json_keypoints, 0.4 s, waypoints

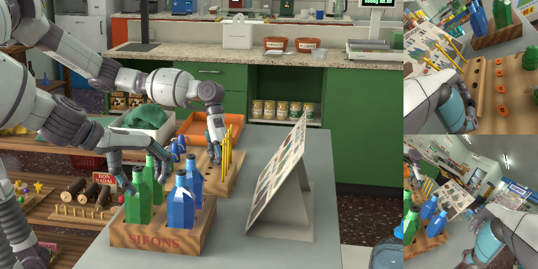R 481 -446 255, 30 10 -95, 89 32 32, 49, tips 22 23 153, 30 93 154, 6 93 154. L 702 200 47, -3 10 -99, -30 95 11, 9, tips 24 -36 133, 26 -77 135, 9 -55 90. Camera 538 -1571 743, 6 95 -32, 100 -6 1
{"right": {"points": [444.4, -458.4, 368.8, 449.6, -456.8, 244.0, 511.5, -434.8, 266.1], "thumb": [21.5, 23.2, 153.0], "index": [29.7, 93.3, 154.4], "middle": [6.0, 92.8, 154.0]}, "left": {"points": [705.1, 187.9, 166.4, 697.3, 214.2, 48.6, 706.1, 186.5, 45.5], "thumb": [24.1, -36.2, 132.7], "index": [26.3, -77.0, 135.2], "middle": [8.8, -54.6, 90.0]}}

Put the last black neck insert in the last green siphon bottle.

{"right": {"points": [444.9, -457.5, 369.3, 449.7, -456.2, 244.4, 512.1, -434.5, 266.5], "thumb": [21.6, 23.1, 152.9], "index": [29.7, 93.4, 154.1], "middle": [5.9, 93.6, 154.5]}, "left": {"points": [695.0, 183.9, 213.3, 688.8, 206.0, 95.1, 694.8, 187.0, 92.9], "thumb": [24.7, -41.3, 131.3], "index": [27.4, -70.8, 133.8], "middle": [8.8, -54.7, 83.7]}}
